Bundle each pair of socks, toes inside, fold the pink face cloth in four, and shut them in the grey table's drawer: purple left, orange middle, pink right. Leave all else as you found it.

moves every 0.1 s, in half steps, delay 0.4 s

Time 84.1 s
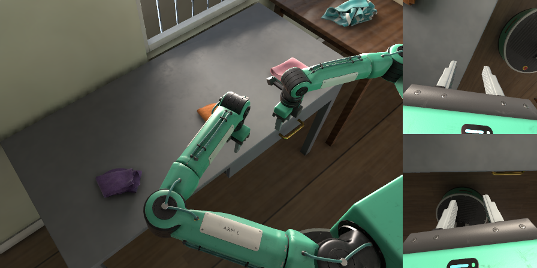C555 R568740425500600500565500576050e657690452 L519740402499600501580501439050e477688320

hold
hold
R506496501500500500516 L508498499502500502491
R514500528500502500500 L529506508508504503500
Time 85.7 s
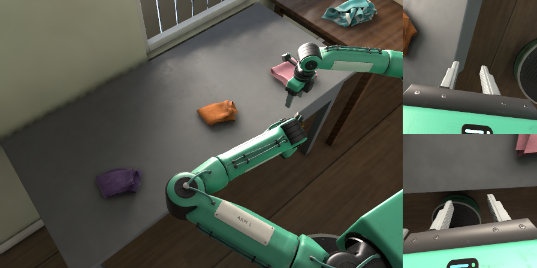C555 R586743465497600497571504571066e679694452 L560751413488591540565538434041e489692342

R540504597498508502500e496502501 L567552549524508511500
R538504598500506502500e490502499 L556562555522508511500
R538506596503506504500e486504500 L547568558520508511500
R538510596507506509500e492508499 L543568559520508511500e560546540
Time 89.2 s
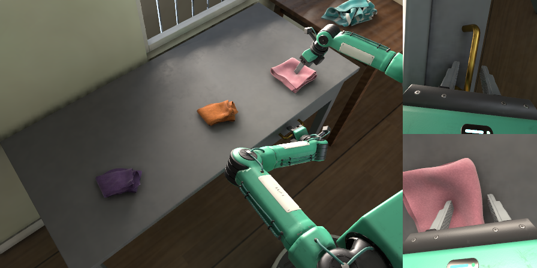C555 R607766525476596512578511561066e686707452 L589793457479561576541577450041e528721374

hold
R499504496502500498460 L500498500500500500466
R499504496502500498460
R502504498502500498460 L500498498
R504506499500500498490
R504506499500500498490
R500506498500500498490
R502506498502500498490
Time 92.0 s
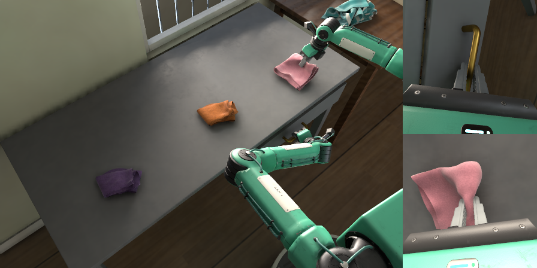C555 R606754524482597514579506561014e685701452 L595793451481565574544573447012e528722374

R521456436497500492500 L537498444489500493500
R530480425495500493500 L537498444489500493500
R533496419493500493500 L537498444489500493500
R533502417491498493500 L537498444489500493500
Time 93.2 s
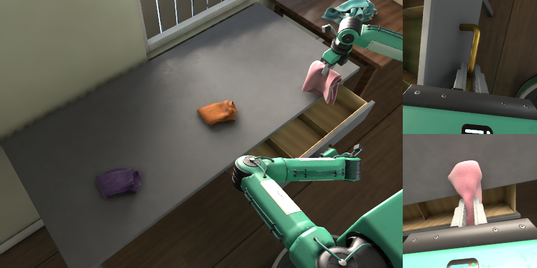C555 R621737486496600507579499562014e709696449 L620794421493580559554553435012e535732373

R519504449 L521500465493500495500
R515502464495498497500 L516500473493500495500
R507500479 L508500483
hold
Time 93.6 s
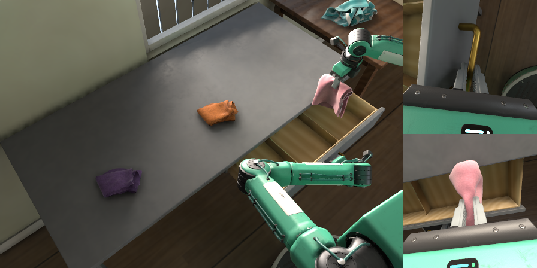C555 R627738471499600502578500562014e717697446 L627794412496584554557546432012e538736373

hold
hold
R499496496
L500498498500500500500
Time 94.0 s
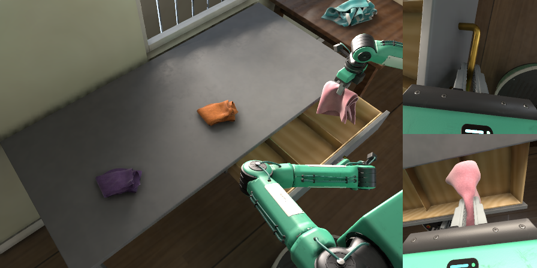C555 R630739466500600500578500563014e719698445 L630794409498586552558543431012e539738373

hold
hold
hold
R505522493500502500500 L500498498500500500520
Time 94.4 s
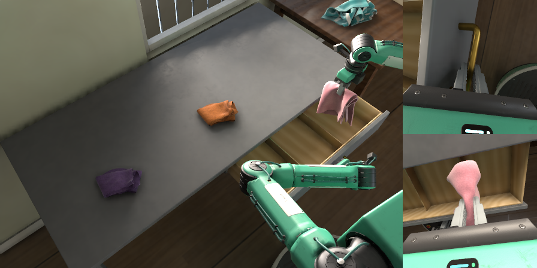C555 R630739466500600500578500563014e719698445 L630794409498586552558543431012e539738373

R512550488
R518570485
R516578486500500502500
R512584488
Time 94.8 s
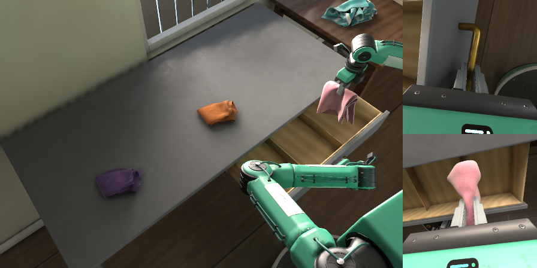C555 R630741466500600500578500563014e720698445 L630794409498586552558543431013e540738373

R509586495 L499498496
R512584502e509526493 L499492490
R520580513e511520492 L498480484
R536570525 L498460474
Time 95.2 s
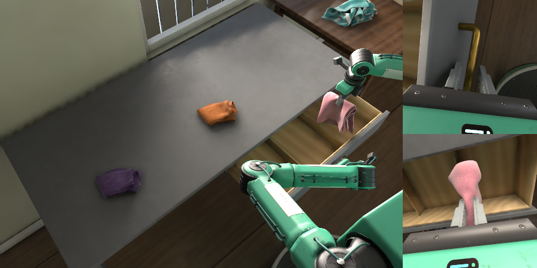C555 R633757464499600500578500562014e724705443 L630794409498586552558543431032e540738373

R547560536 L499442466498500500500
R552554541 L497432464494500501500
R552554541 L491432467490498501500
R552558539 L484430474484498502500e493468509
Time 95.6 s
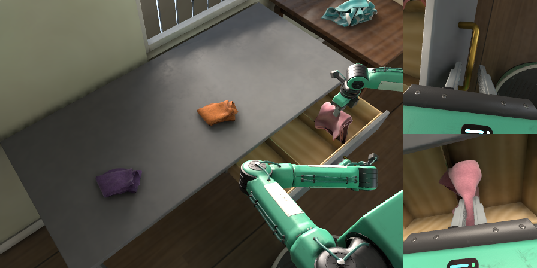C555 R637773466500600500578500563014e726709441 L630791407498586552558543431032e539737373

R550558537 L483432480480500503500e491464509
R539548531 L484442486482500502500e493468509
R527538520 L488456488486500502500e493462511
R518528514 L491468491490498501500e493458511
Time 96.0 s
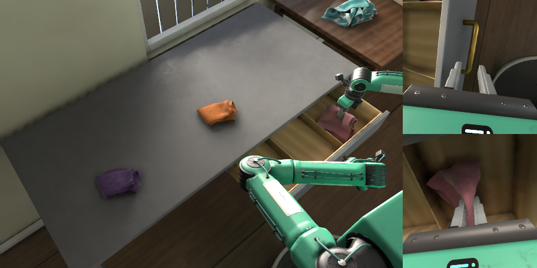C555 R648786475499600500578501563014e731712438 L628777400497588547558540429032e538733375

R513518508 L493476493494500501500e495462509
R506508503 L495488495496500501500e497480505
hold
R500498498 L500498498
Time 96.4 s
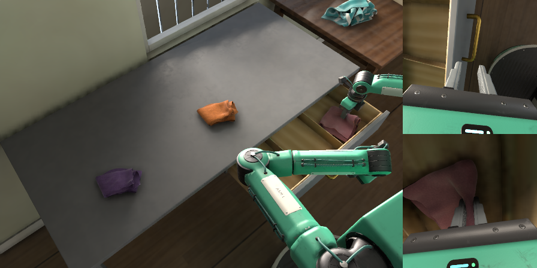C555 R656797481499600500578501563014e733715436 L625765397496593535558531425032e536723377

hold
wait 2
R497498496
R495498497
hold
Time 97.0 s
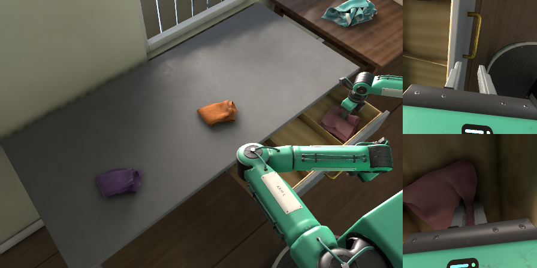C555 R657798482499600500578501563014e734715436 L625764397496594534558530424032e536721378

hold
R500498498500502500540
R500498498500502500540
R500498498500500500533
hold
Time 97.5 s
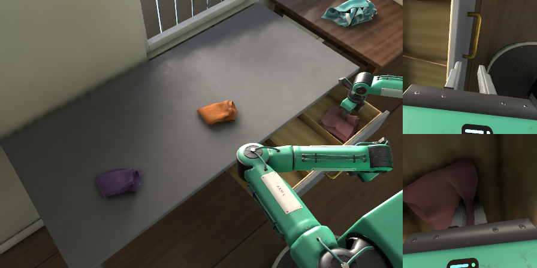C555 R656798482499600500578501563014e733715436 L625764397496594534558530424032e536721378

hold
hold
R500470498500504500533 L479476497500498500540e478456501
R500440498500508498500 L457450496498494498540e455434494
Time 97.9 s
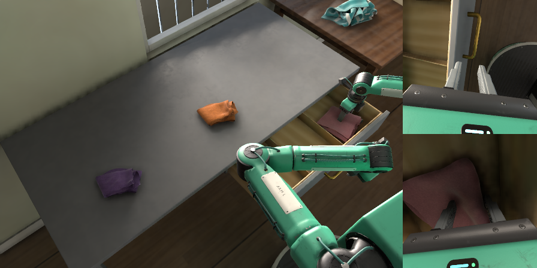C555 R656799482499600500578501562055e733715436 L625764397496594534558530424032e536721378

R500416498502510498500 L438432492498490498540e439442482
R500410498500512500500 L428430492497490496527e431438471
R498404498500512500500 L414442492495488497500e415432457
R494404499500512500500 L402460493495486497500e409454442
R481408497500510500500 L396482492495484497500e407486430
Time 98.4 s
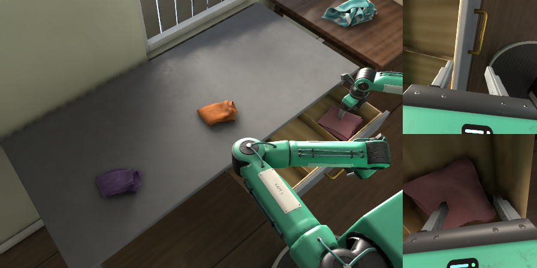C555 R656791482500600500581500559088e734713436 L619757397495594533560529425071e531713378

R469412494500508500500 L394494491495484497500
R456414490500506500500 L392498491494482497500
R450420489500506500500 L392500491494482499500
R442428488498506500500e455480526 L394500491496484499500
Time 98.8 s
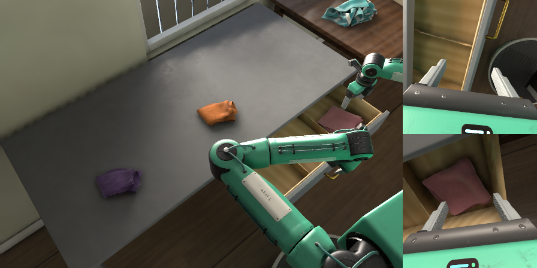C555 R655769482500600500586500551088e736706436 L597746395495595529569524432089e509701365

R432438487498506500500e446478530 L394498491495484497500
R419458485500506502500 L392498491495484497500
R411480484500508502500 L392500491496484499500
R409494484500508502500 L394500491496484499500
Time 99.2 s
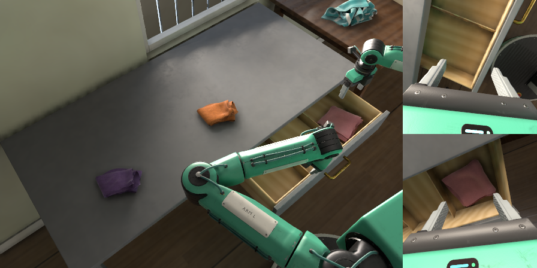C555 R644752480499600500588501547088e729702441 L574746394494597525577520440089e492702346

R407498483500508502500 L394498491496482499500
R407498483500508502500 L392498491496482499500e472494415
R407498483500508502500 L392498491496484499500e479492422
R407498485501508504500 L394498491496484499500e484494430
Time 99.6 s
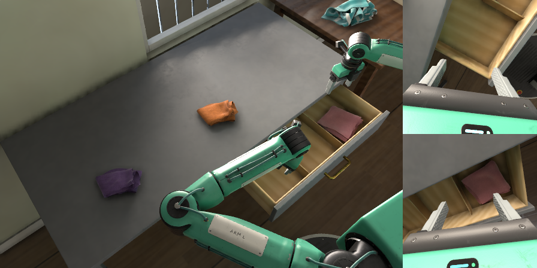C555 R626746477498600500591502542088e715701447 L551747392494598521584517449089e481703326

R409498484501510504500 L394500493496484499500e487494435
R409496484499510504500 L394498493496482499500e493496447
R409498482498508502500 L394498493496482501500e493496450
R409498482500508502500 L396498492496484501500
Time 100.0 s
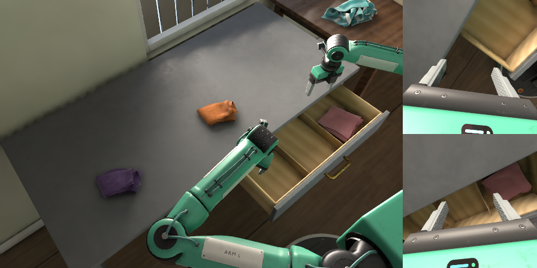C555 R609746474497600500593502537088e702701450 L531746391493598517590514458089e477701312

R409498482500508502500 L394498493496484501500
R409496484501508504500e410496492 L396498492496482501500
R409498484501508504500e410496488 L396498490496482501500
R409498484501508504500e409494484 L396498492496484501500
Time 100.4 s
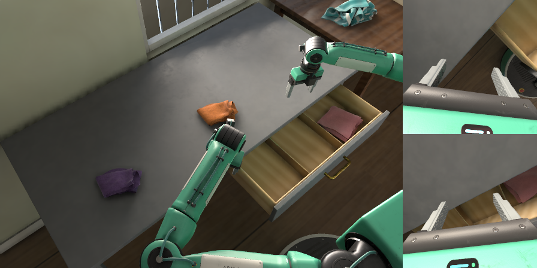C555 R586747471496600499595504530088e679702452 L505747389492599513595511470089e475700297

R409500484501508504500e406500479 L394498493496484501500
R409496484501510504500e405498473 L394494495496484501500e498498500
R411500484500510502500e406496467 L396496492496482501500
R411500484503508504500e406494465 L398500494496482501500
